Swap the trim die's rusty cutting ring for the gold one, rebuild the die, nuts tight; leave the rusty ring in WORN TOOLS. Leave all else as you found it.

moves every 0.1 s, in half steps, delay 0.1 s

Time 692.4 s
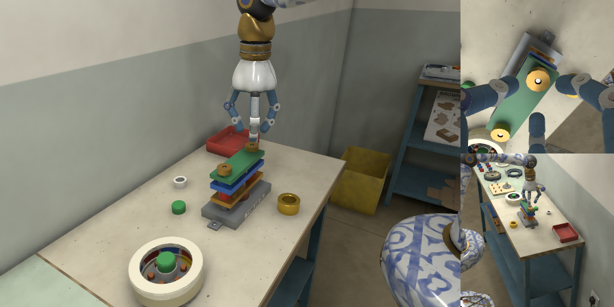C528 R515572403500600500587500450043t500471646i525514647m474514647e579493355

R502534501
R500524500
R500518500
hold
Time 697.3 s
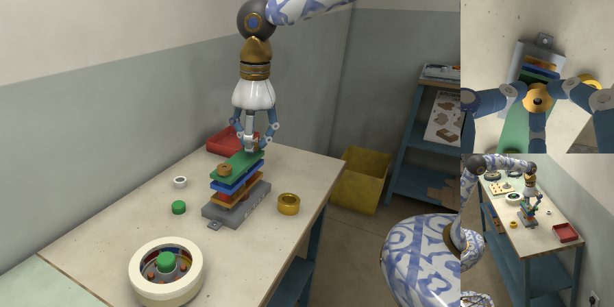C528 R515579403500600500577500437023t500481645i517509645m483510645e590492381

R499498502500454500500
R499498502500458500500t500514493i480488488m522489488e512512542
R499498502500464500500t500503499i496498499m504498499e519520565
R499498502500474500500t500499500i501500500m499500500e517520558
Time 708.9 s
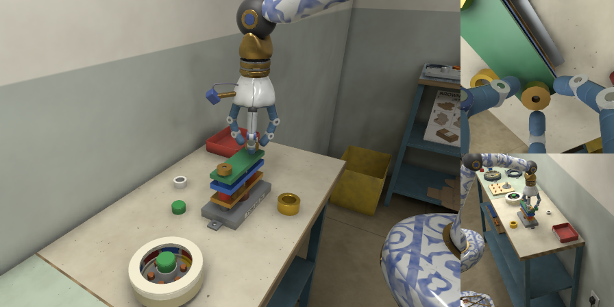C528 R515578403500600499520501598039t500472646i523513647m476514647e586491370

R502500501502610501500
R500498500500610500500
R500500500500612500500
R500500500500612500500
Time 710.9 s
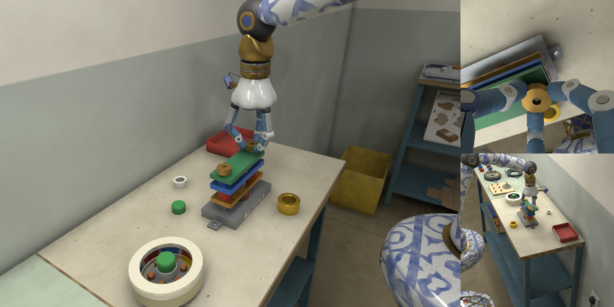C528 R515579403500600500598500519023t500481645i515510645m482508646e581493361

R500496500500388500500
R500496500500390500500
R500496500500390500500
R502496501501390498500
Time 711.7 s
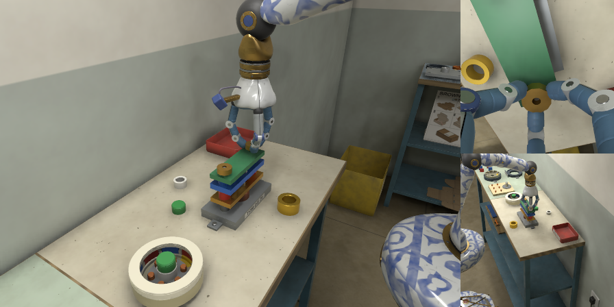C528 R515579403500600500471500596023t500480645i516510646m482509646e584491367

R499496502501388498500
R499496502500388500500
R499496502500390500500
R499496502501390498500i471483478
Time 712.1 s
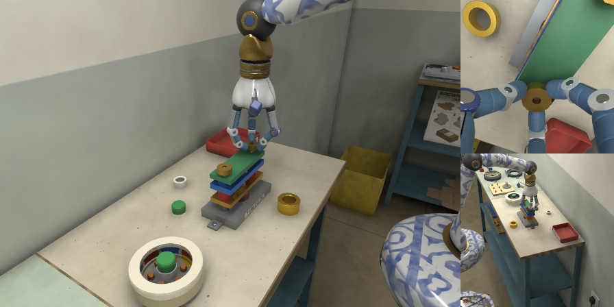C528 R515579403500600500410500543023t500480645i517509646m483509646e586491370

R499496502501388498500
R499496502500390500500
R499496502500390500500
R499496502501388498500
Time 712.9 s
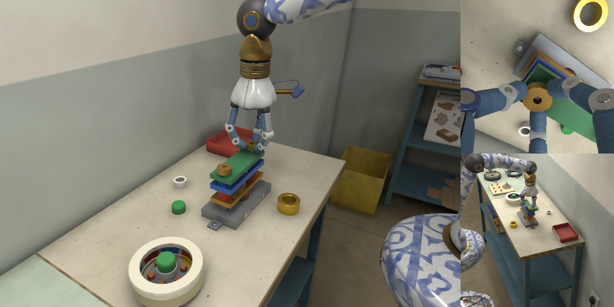C528 R515579403500600500465500406023t500481645i517509646m484510645e588492376

R499496502501388498500
R499496502500388500500
R499498502500388500500
R499498502500404500500
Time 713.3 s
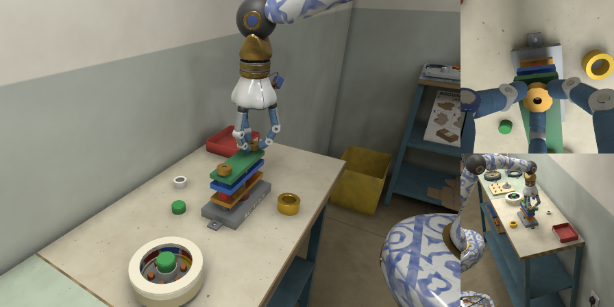C528 R515579403500600500546500411023t500481645i517509646m483510645e590492380

R499496502500424500500
R499496502500438500500t500521489i470483478m530484479
R499498502500444500500t500519490i473484481m528486482e506506521
R499500502500454500500t500509496i487492493m514493493e513514546
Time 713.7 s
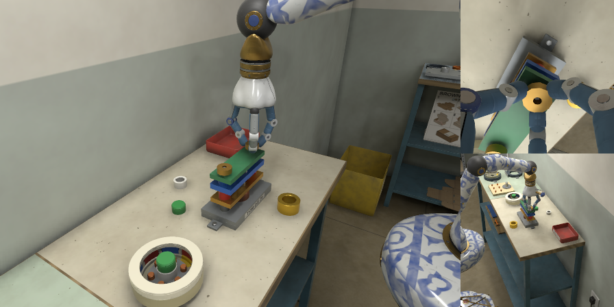C528 R515578403500600500588500453023t500481645i517509646m483510646e591493382

R499498502500466500500t500499500i500499500m501500500e517520560
R499498502500480500500t500499500i501500500m500501500e513518546
Rt500498500i502500500m500501500
Rt500498500i502500500m500501499
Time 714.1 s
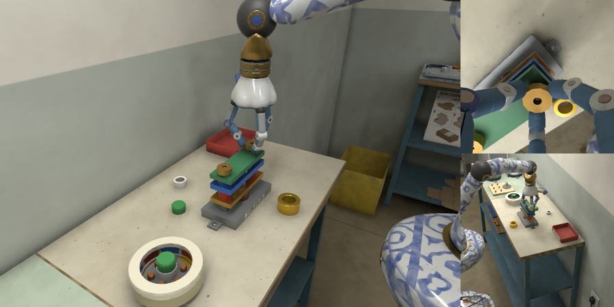C528 R515578403500600500598500478027t500479645i518511646m480511647e594496392

Rt500497500i503501500m499501499
R500500500t500498500m499501499
hold
R500498500500522500500t500501500
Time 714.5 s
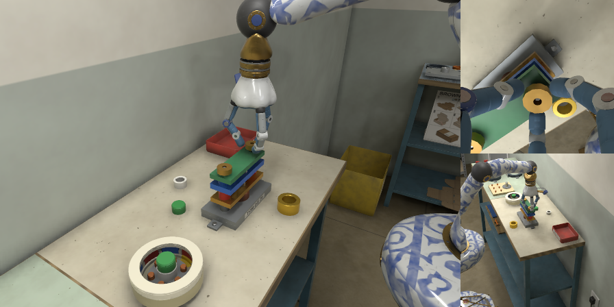C528 R515578403500600500598500479032t500476645i520511646m479512646e594496392

R500498500500550500500t500499500i502501500m499501500
R501498498499578502500
R500498500499598502500t500498501i502501500m498501501
R500498500500608500500t500498501i501501500
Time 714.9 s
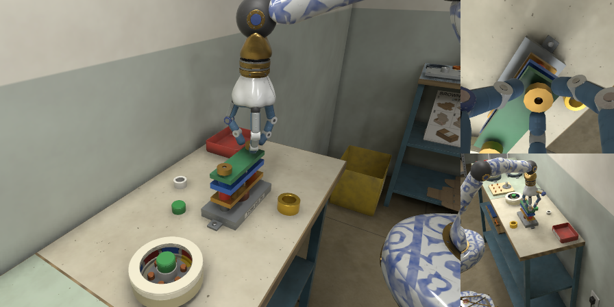C528 R515578403500600500585500447034t500476645i522512646m478513646e593495390

R500498500500610500500t500498501i501501500
R500500500499612502500
R500500500501610503500t500498500m499500500
R500500500500610500500
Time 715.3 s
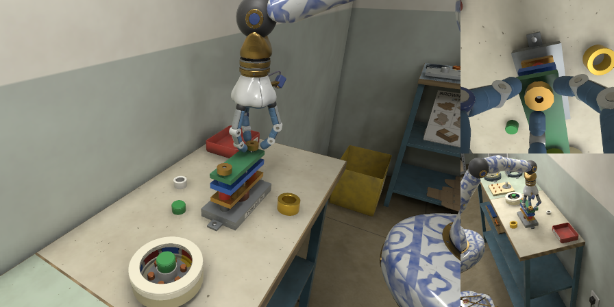C528 R515578403500600500519500402037t500474646i523513646m477514647e592493385

R500498500500610500500t500499500
R502498501500610500500
R502500501499612502500
R500500500499610502500
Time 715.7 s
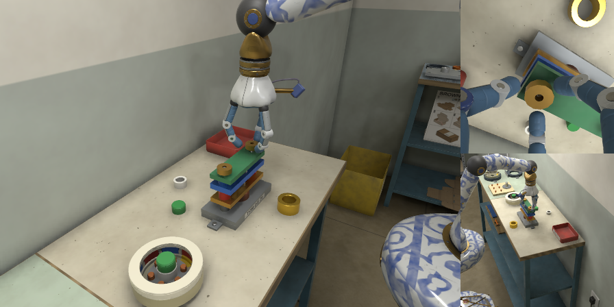C528 R515578403500600500440500420039t500472646i524513646m476514647e590492381

R500500500500610500500
R500498500500610500500
R500498500499610502500
R500500500499610502500
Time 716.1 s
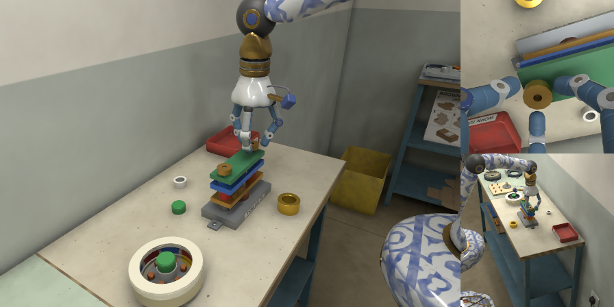C528 R515578403500600500401500490039t500472646i524513646m476514647e589492377

R500500500500612500500
R500500500500612500500
R500500500499610502500
R500500500499610502500
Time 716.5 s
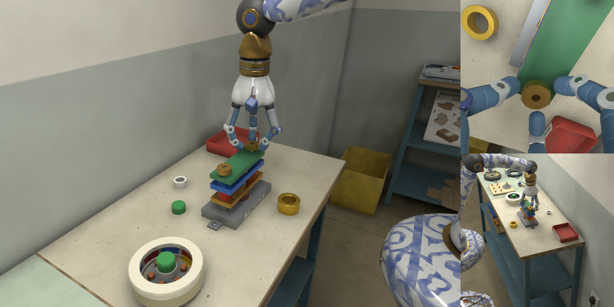C528 R515578403500600500426500567039t500472646i524513646m476514647e587492374

R500500500500610500500
R500500500500610500500
R502498501502610501500
R503498499502612501500
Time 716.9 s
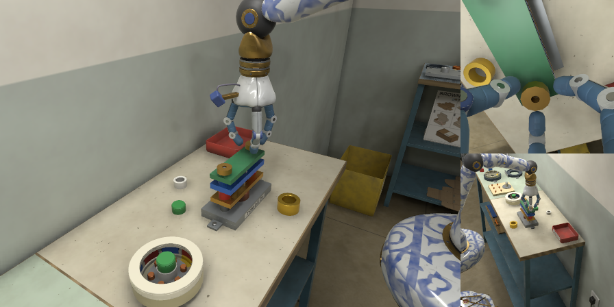C528 R515578403500600500498500600039t500472646i524513646m476514647e586491371

R501500498499612502500
R500500500499610502500
R499500502500612500500
R500500500500612500500
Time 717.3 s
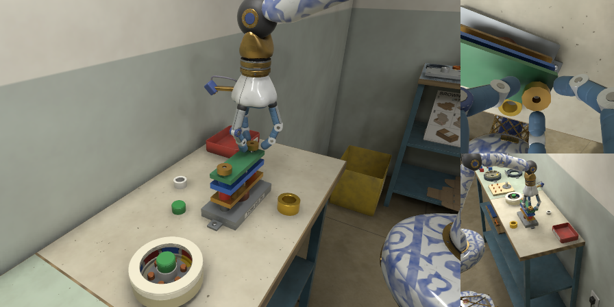C528 R515578403500600500573500568039t500472646i524513646m476514647e585491368

R500500500500610500500
R500500500499604502500
R500500500502598501500
R501502498500584500500t500503500i497498500m504498500e486504477
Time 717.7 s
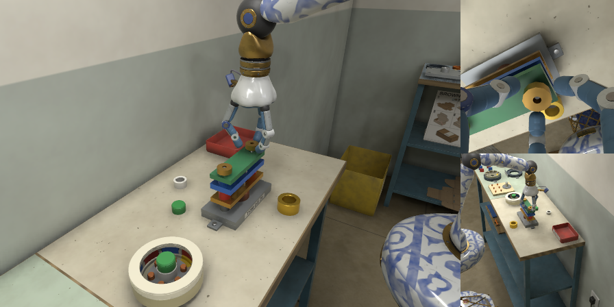C528 R515578403500600500600500494039t500472646i524513646m476514647e583492365

R501502498500558500500t500504500i496498500e475508459
R500500500500532500500t500504500m504498500e474512456
Rt500504500i496498500m504498500
Rt500502500i499500500m501500500
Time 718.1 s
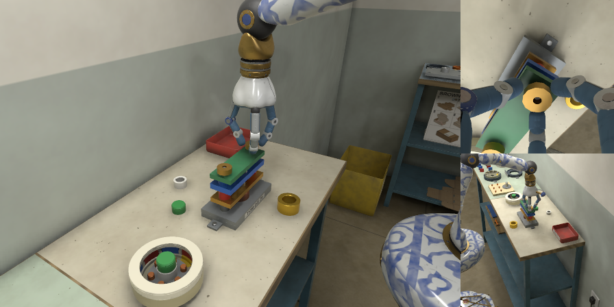C528 R515578403500600500587500450032t500476646i520512646m479512647e579493358

Rt500506498i491495496m510495496
Rt500517492i477487487m523487486
R500500500500490500500t500523487i470483479m531482478
R500498500500462500500t500517491i476486485m525486484
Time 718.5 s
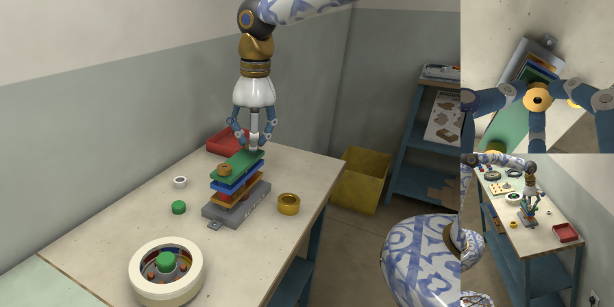C528 R515578403500600500586500450024t500480645i517510646m482510646e579494357

R500498500500432500500t500515492i478487486m523487486
R500498500500406500500
R500498500500394500500t500519490i475485483m527486482
R499498502500390500500t500522488i471483479m531484478
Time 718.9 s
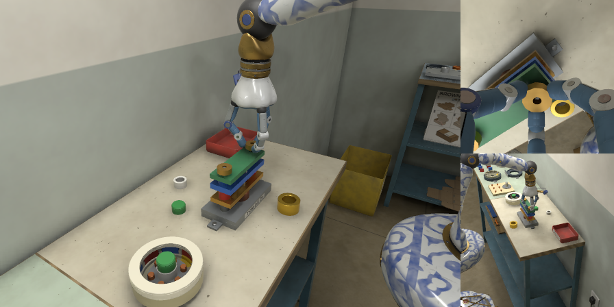C528 R515578403500600500600500493023t500481645i516510645m482509646e580493359

R499498502500390500500t500525485i469481475m534482474
R500498500500388500500i469481476m534482475
R500498500500388500500t500524486m533483475
R499498502500388500500
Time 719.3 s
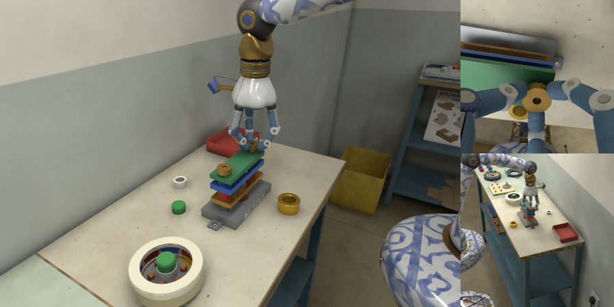C528 R515578403500600500573500569023t500481645i516510645m482509645e582492363

R499496502500390500500
R499496502500390500500
R499498502500388500500
R499498502500388500500
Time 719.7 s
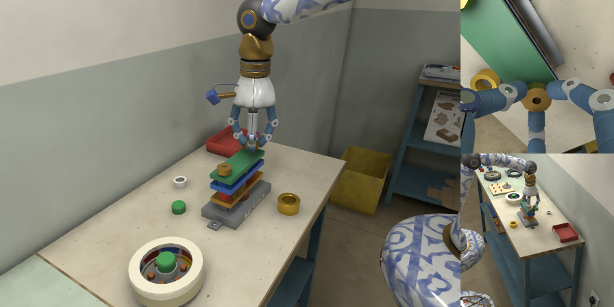C528 R515578403500600500498500600023t500481645i516509645m483509645e584492366

R499498502501390498500
R499498502501390498500
R499498502500390500500
R499496502500390500500t500525485i468482475m534483474
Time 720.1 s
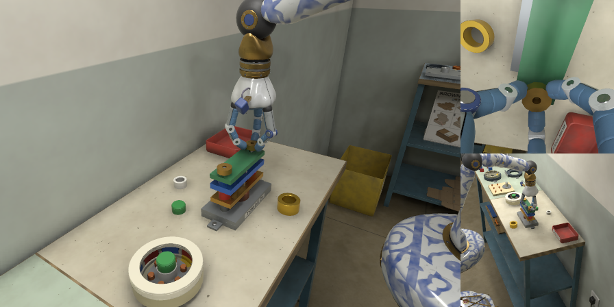C528 R515578403500600500425500566022t500481645i516509645m483509645e585492369

R499496502501388498500
R499498502501390498500
R499498502500390500500m532482475
R499498502500388500500
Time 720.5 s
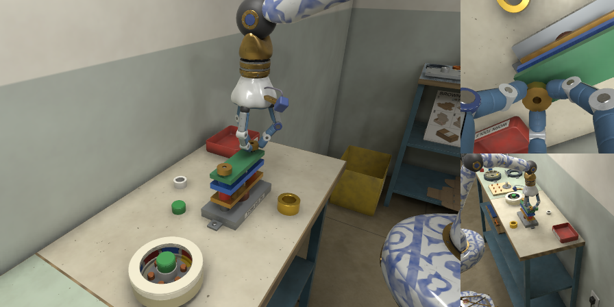C528 R515578403500600500401500489022t500481645i517509645m484510645e587491372

R499498502501388498500
R499498502501390498500
R499498502500390500500
R499498502500390500500
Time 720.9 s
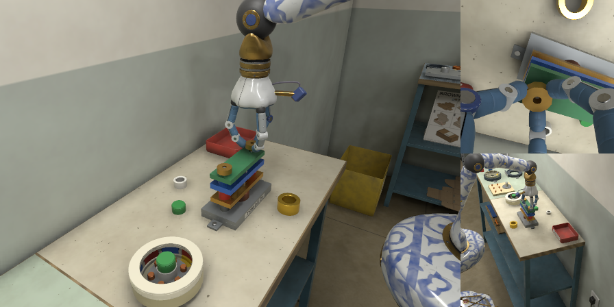C528 R515578403501600500441500419022t500481645i517509645m484510645e588492375

R499498502501390498500
R499496502501390498500i467483475m532481475
R499496502500390500500
R499498502500390500500
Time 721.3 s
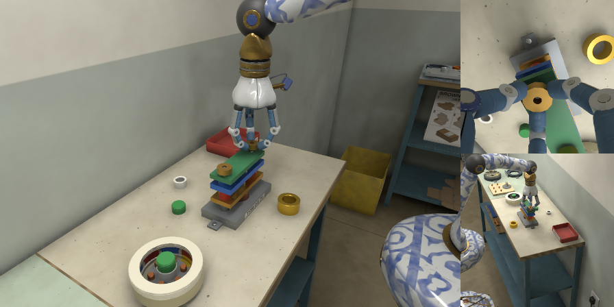C528 R515578403501600500520500402022t500481645i517509645m483510645e589492378

R499498502500398500500
R499500502500420500500t500525485i467482474m533481474
R499500502500438500500
R499500502501444498500
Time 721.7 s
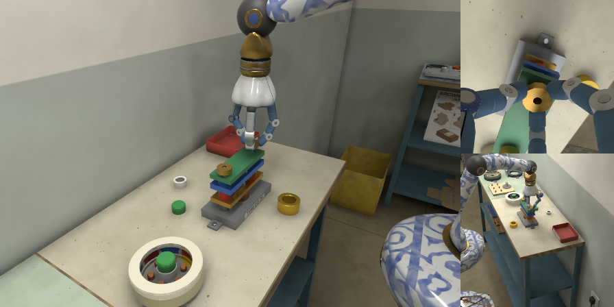C528 R515578403500600500580500440022t500481644i517510645m483510645e591492381

R500502500501450498500e508510534
R500502500500462500500e518518556
R499498502499474502500i466482473e518518556
R499494502500486500500t500523487i469484477m531482477
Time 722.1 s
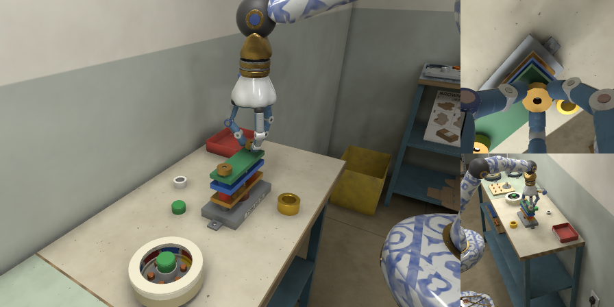C528 R515578403500600500596500473022t500481644i517509645m483510645e593494388

R499492502500496500500t500525486i466482474m533481474
Rt500525485i466482473m534481473
hold
Ri467482474m534481474
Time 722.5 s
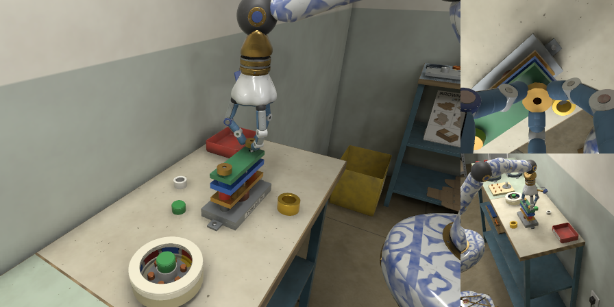C528 R515577403500600500598500480022t500481644i516510645m483509645e594496392

hold
R500496500500506500500
R501488498500518500500
R502482492500534500500
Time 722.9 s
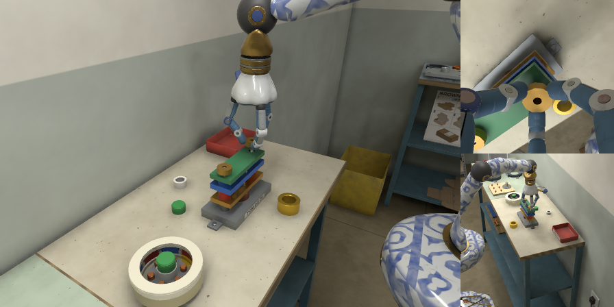C528 R515576403500600500597500477022t500481644i516510645m483509645e594495392

R507488473500552500500t500521488i470484478m530483478
R511494453500568500500t500519491i473486482m527485482
R514500437500582500500t500522488i470484478m530483478
R516504430499592502500t500525486i467482474m534481474
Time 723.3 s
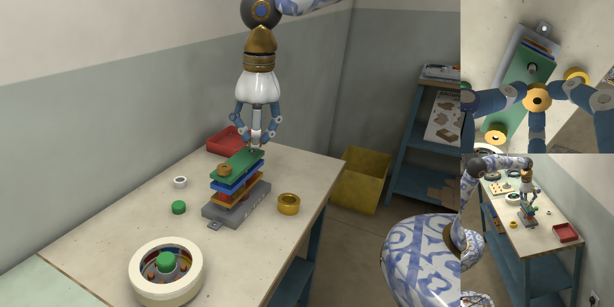C528 R517574396500600500579500438023t500481645i516510645m483509645e595492386

R517504426499596502500t500525485m533482474
R518506430500596500500i468483475m533482475
R516514436498596499500t500524486m532482476
R515524446497596501500m532482475
